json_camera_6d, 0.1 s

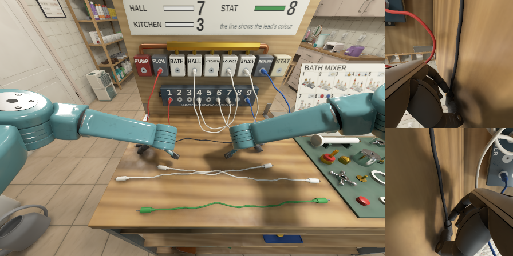R 281 68 543, 71 55 44, 8 -68 72, 11, tips 17 29 106, 17 66 108, 7 43 74. L -222 75 534, -71 57 41, 13 68 -72, 11, tips 18 -28 106, 18 -66 108, 6 -43 74. Base. Head 0 41. Camera 412, 0 -75 -66
{"right": {"position": [0.281, 0.068, 0.543], "rotation": [-0.704, 0.475, 0.528, 0.081, -0.684, 0.725], "gripper": 0.011, "thumb": [0.017, 0.029, 0.106], "index": [0.017, 0.066, 0.108], "middle": [0.007, 0.043, 0.074]}, "left": {"position": [-0.222, 0.075, 0.534], "rotation": [0.692, 0.461, 0.556, 0.130, 0.679, -0.723], "gripper": 0.011, "thumb": [0.018, -0.028, 0.106], "index": [0.018, -0.066, 0.108], "middle": [0.006, -0.043, 0.074]}, "base": [0.000, 0.000, 0.000], "head": [0.001, 0.722]}

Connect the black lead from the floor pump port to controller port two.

{"right": {"position": [0.281, 0.071, 0.545], "rotation": [-0.705, 0.475, 0.526, 0.081, -0.684, 0.725], "gripper": 0.003, "thumb": [0.018, 0.033, 0.106], "index": [0.018, 0.060, 0.107], "middle": [0.007, 0.044, 0.074]}, "left": {"position": [-0.222, 0.078, 0.537], "rotation": [0.693, 0.461, 0.554, 0.127, 0.679, -0.723], "gripper": 0.005, "thumb": [0.018, -0.033, 0.106], "index": [0.018, -0.061, 0.108], "middle": [0.006, -0.043, 0.075]}, "base": [0.000, 0.000, 0.000], "head": [0.002, 0.721]}
